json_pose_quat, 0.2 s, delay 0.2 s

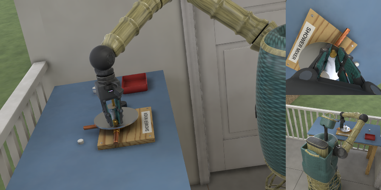R 691 113 85, 0 0 -100, 81 59 0, 23. Base. Camera 163 1272 702, 30 -87 -39, -95 -27 -15
{"arm": {"position": [0.691, 0.113, 0.085], "rotation": [0.001, -0.453, -0.891, -0.001], "gripper": 0.023}, "base": [0.000, 0.000, 0.000]}

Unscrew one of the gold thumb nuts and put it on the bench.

{"arm": {"rotation": [0.001, -0.454, -0.891, -0.001], "gripper": 0.000}}
